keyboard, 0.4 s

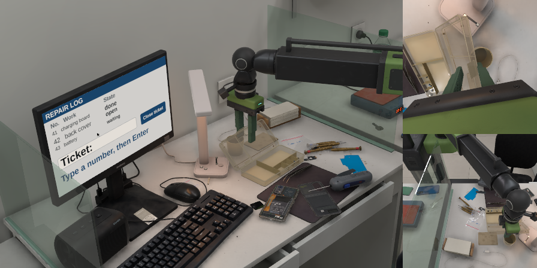R 88 944 1645, 0 100 0, -71 0 70, 36. Camera 1010, -3 49 87, 100 5 0

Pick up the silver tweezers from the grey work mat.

> a5 w5
